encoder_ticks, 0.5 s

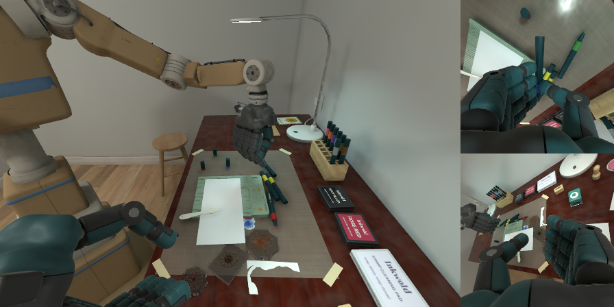R joints 58 -2 41 56 -68 67, 715 142 204, 20 80 -56, 61 -55 -57, 36, tips 0 -33 180, 43 29 184, 14 29 184, -14 29 184, -43 29 184. L joints 26 52 66 54 -94 -108, 531 578 108, 9 -9 -99, 13 99 -8, 5, tips 0 19 178, 43 -12 182, 14 -12 182, -14 -12 182, -43 -12 182. Torso joints 545. Camera 909 108 485, -63 58 -52, 69 73 -2
2713,2021,2517,2685,1279,2810,36,0,-33,180,43,29,184,14,29,184,-14,29,184,-43,29,184,2340,2642,2796,2665,983,817,5,0,19,178,43,-12,182,14,-12,182,-14,-12,182,-43,-12,182,545

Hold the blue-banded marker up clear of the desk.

2713,2020,2518,2684,1279,2811,36,0,-33,181,43,29,184,14,29,184,-14,29,184,-43,29,184,2347,2613,2872,2717,1014,1300,0,0,3,171,43,-4,179,14,-4,179,-14,-4,179,-43,-5,180,545
